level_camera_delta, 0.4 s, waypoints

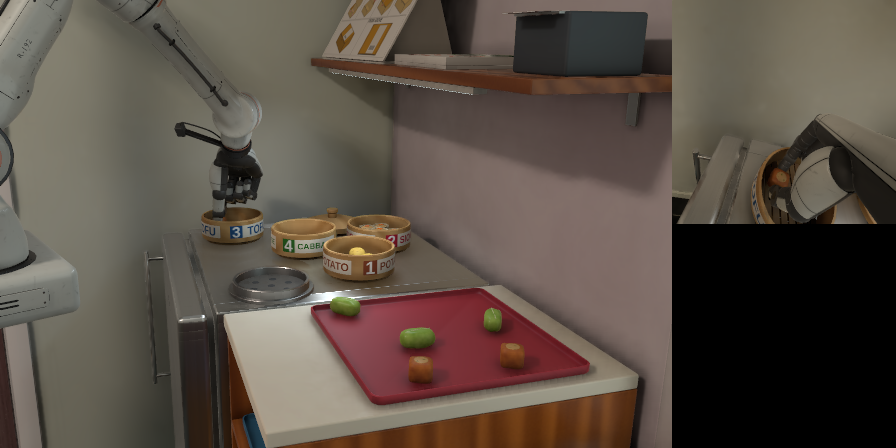R -267 392 1522, -18 98 -1, -1 1 100, 12, tips 22 44 176, 22 90 178, 10 64 91, -14 59 82, -31 59 74. Base. Camera 440, 0 26 97, 100 0 0

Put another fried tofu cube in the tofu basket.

R500505500500500500505t500496500i500504500m500499500r500500500l501500500 B500500500
